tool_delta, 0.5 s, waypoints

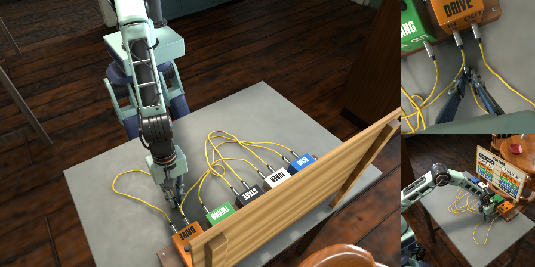R -93 746 397, 8 99 -15, -89 0 -46, 17. Base. Camera 769, -2 75 66, 100 2 0

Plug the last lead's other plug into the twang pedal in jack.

R500500500500500500483
